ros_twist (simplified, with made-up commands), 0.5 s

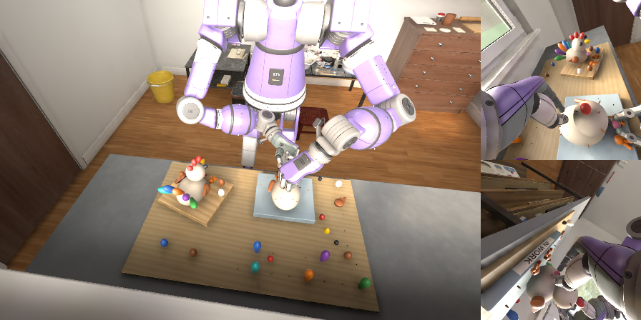R 316 70 82, 99 -2 -15, 0 99 -16, 2, tips 16 35 124, 16 59 125, 7 44 68, -10 41 60. L 427 71 140, -11 0 -99, -50 86 6, 0, tips 15 -36 125, 16 -58 126, 6 -44 75, -10 -40 66. Base. Camera 911 -11 728, -69 -10 -72, -14 99 0

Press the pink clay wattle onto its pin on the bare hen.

right_twist: {linear: {x: 0.006, y: 0.002, z: -0.007}, angular: {x: -0.02, y: -0.02, z: 0.02}}
right_gripper: {position: 0.000}
right_thumb: {thumb_x: 0.000, thumb_y: 0.000, thumb_z: 0.000}
right_index: {index_x: 0.000, index_y: 0.000, index_z: 0.000}
right_middle: {middle_x: 0.000, middle_y: 0.000, middle_z: 0.000}
right_ring: {ring_x: 0.000, ring_y: 0.000, ring_z: 0.000}
left_twist: {linear: {x: 0.000, y: 0.000, z: -0.002}, angular: {x: 0.00, y: 0.00, z: 0.00}}
left_gripper: {position: 0.000}
left_thumb: {thumb_x: 0.000, thumb_y: 0.000, thumb_z: 0.000}
left_index: {index_x: 0.000, index_y: 0.000, index_z: 0.000}
left_middle: {middle_x: 0.000, middle_y: 0.000, middle_z: 0.000}
left_ring: {ring_x: 0.000, ring_y: 0.000, ring_z: 0.000}
cmd_vel: {linear: {x: 0.000, y: 0.000}, angular: {z: 0.000}}
